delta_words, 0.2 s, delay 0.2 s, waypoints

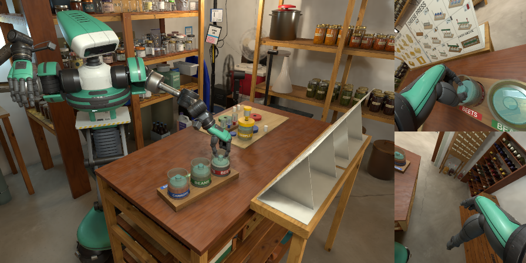R -606 327 922, 0 100 0, 31 0 -95, 96, tips 15 -12 123, 21 106 124, 4 106 125, -13 107 122, -28 104 102. L 101 578 930, 0 100 -1, -98 0 19, 8, tips 16 -30 124, 15 -62 126, 7 -45 63, -10 -42 56, -22 -42 51. Base. Camera 686, 0 45 89, 100 0 0

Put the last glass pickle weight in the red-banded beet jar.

R right 0 tipaway 0 L right 0 open 9t500505500i500493499m500501504r500501504l500501503 B500501500
